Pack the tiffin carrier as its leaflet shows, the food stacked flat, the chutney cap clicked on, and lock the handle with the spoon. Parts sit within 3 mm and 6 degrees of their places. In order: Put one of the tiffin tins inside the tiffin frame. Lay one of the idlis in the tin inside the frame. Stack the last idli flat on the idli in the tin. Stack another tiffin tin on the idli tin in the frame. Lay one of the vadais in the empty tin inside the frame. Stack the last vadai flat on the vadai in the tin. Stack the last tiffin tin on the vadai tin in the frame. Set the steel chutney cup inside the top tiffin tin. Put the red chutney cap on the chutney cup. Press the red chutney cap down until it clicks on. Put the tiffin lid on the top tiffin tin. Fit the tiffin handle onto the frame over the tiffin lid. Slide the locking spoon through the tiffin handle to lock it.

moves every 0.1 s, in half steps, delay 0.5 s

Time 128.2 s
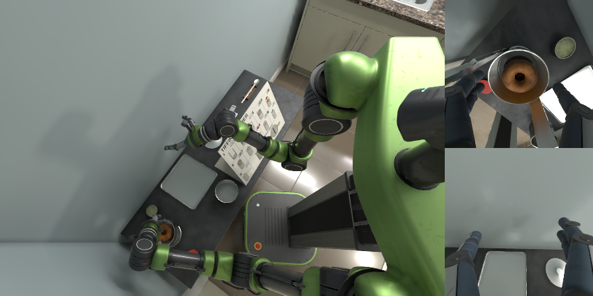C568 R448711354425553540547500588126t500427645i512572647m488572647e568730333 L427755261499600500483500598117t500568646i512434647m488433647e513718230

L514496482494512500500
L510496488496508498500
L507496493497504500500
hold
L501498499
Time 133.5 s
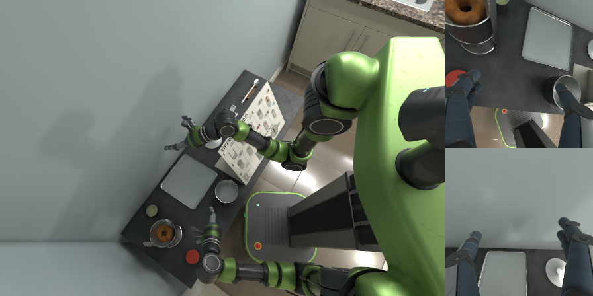C568 R448711354425553540547500588126t500427645i512572647m488572647e568730333 L473756271465584542550479584124t500572646i512430647m488430647e568730221

L544510552519536526500
L544510552519536526500
L544510549519534526500
L543508547516534526500
L542508546514532525500
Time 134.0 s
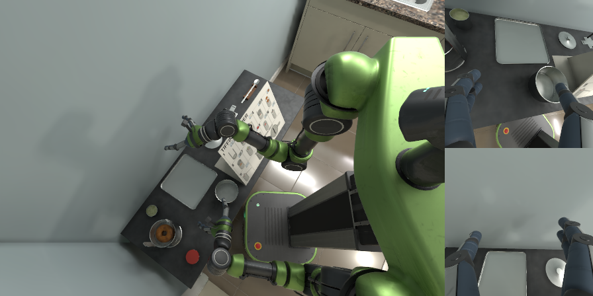C568 R448711354425553540547500588126t500427645i512572647m488572647e568730333 L482758283463570561574482565124t500572646i512430647m488430647e574729219

L535506541513528520500
L528506534511522517500
L520504525509516513500
L515504516505512509500
hold
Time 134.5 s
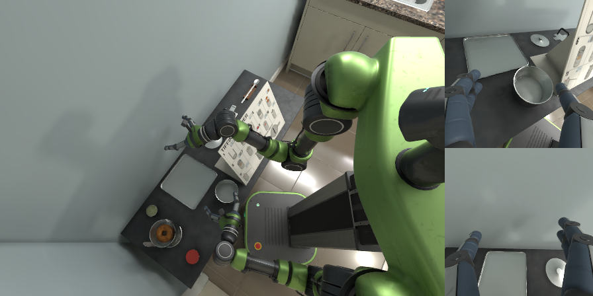C568 R448711354425553540547500588126t500427645i512572647m488572647e568730333 L492760294469554578590492542124t500572646i512430647m488430647e575729217

hold
hold
hold
hold
L504512504
